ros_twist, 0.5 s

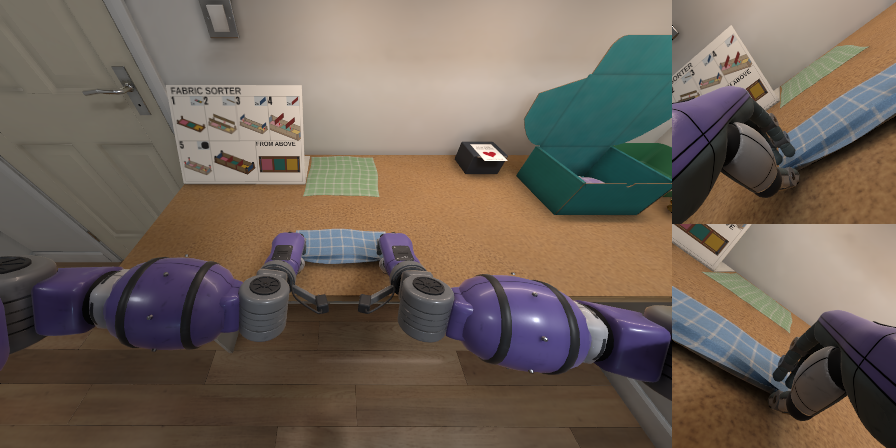R 502 -112 22, 43 0 -90, 90 -1 43, 12, tips 15 34 124, 21 61 125, 4 61 125, -13 61 122. L 502 87 23, 43 0 -90, -90 1 -43, 13, tips 15 -33 124, 21 -61 126, 4 -61 126, -12 -62 122. Base. Head 0 46. Camera 186 0 464, 70 0 -72, 0 -100 0

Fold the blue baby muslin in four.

right_twist: {linear: {x: -0.001, y: 0.000, z: 0.008}, angular: {x: 0.00, y: 0.05, z: 0.00}}
right_gripper: {position: 0.032}
right_thumb: {thumb_x: 0.000, thumb_y: -0.014, thumb_z: 0.000}
right_index: {index_x: 0.000, index_y: 0.015, index_z: 0.000}
right_middle: {middle_x: 0.000, middle_y: 0.011, middle_z: 0.000}
right_ring: {ring_x: 0.000, ring_y: 0.015, ring_z: 0.000}
left_twist: {linear: {x: -0.006, y: 0.000, z: 0.015}, angular: {x: 0.00, y: 0.11, z: -0.01}}
left_gripper: {position: 0.031}
left_thumb: {thumb_x: 0.000, thumb_y: 0.012, thumb_z: 0.000}
left_index: {index_x: 0.000, index_y: -0.013, index_z: 0.000}
left_middle: {middle_x: 0.000, middle_y: -0.013, middle_z: 0.000}
left_ring: {ring_x: 0.000, ring_y: -0.014, ring_z: 0.000}
cmd_vel: {linear: {x: 0.000, y: 0.000}, angular: {z: 0.000}}
head: {pan: 0.00, tilt: 0.00}
